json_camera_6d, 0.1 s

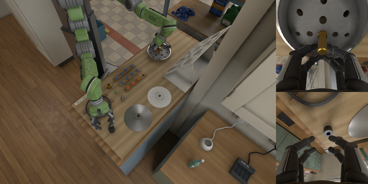R -176 168 884, 12 80 59, 95 -26 17, 36, tips 18 -26 146, 18 26 147, -18 26 147, -18 -26 147. L 122 -330 1238, -27 25 93, -69 62 -36, 22, tips 18 19 146, 18 -19 146, -18 -10 146, -18 8 147. Base. Camera 1835, 2 -49 -87
{"right": {"position": [-0.176, 0.168, 0.884], "rotation": [-0.291, -0.543, 0.788, 0.949, -0.265, 0.168], "gripper": 0.036, "thumb": [0.018, -0.026, 0.146], "index": [0.018, 0.026, 0.147], "middle": [-0.018, 0.026, 0.147], "ring": [-0.018, -0.026, 0.147]}, "left": {"position": [0.122, -0.330, 1.238], "rotation": [0.669, 0.744, -0.009, -0.695, 0.620, -0.365], "gripper": 0.022, "thumb": [0.018, 0.019, 0.146], "index": [0.018, -0.019, 0.146], "middle": [-0.018, -0.010, 0.146], "ring": [-0.018, 0.008, 0.147]}, "base": [0.000, 0.000, 0.000]}

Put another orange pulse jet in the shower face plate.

{"right": {"position": [-0.176, 0.168, 0.884], "rotation": [-0.291, -0.543, 0.788, 0.949, -0.265, 0.168], "gripper": 0.036, "thumb": [0.018, -0.027, 0.146], "index": [0.018, 0.026, 0.147], "middle": [-0.018, 0.026, 0.147], "ring": [-0.018, -0.026, 0.147]}, "left": {"position": [0.122, -0.330, 1.238], "rotation": [0.668, 0.744, -0.009, -0.695, 0.620, -0.365], "gripper": 0.032, "thumb": [0.018, 0.024, 0.146], "index": [0.018, -0.024, 0.146], "middle": [-0.018, -0.022, 0.146], "ring": [-0.018, 0.022, 0.147]}, "base": [0.000, 0.000, 0.000]}
